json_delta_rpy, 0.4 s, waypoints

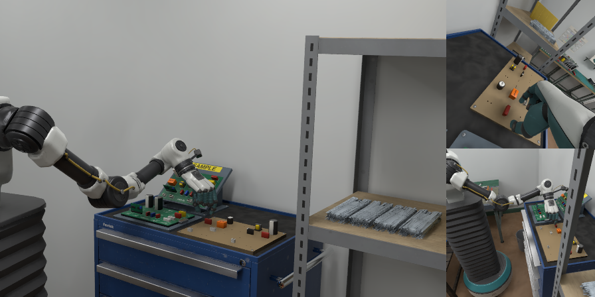R 530 -469 53, 4 -4 -100, -26 -96 3, 26, tips 15 18 124, 15 75 125, 6 44 75, -10 40 66, -22 39 60. Base. Camera -1160 -1129 590, 93 33 -18, 34 -94 3

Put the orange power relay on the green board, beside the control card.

{"arm": {"position": {"x": 1.2, "y": -58.0, "z": -12.0}, "rotation": {"roll": 0.5, "pitch": 3.0, "yaw": 0.4}, "thumb": {"thumb_x": 0.2, "thumb_y": 0.1, "thumb_z": -0.3}, "index": {"index_x": -0.2, "index_y": 0.2, "index_z": 0.0}, "middle": {"middle_x": -0.4, "middle_y": 0.1, "middle_z": -0.5}, "ring": {"ring_x": -0.1, "ring_y": -0.1, "ring_z": 0.0}, "little": {"little_x": 0.3, "little_y": 0.0, "little_z": 0.0}}, "base": {"forward": 0.0, "left": 0.2, "turn_left": 0.0}}
